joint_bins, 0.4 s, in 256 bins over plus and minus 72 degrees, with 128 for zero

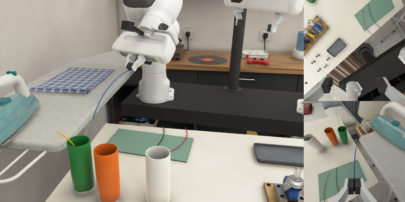R joints -29 -21 35 152 -83 10 -72, 530 -289 1029, 70 -27 -66, -35 -94 1, 2. L joints 40 -7 -3 116 3 67 -181, 483 34 1147, 1 -8 -100, -60 -80 6, 80. Camera 1249 -11 1233, -89 -27 -38, -29 96 -1

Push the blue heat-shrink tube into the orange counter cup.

150 131 109 118 177 137 74 18 128 128 128 128 128 128 128 255
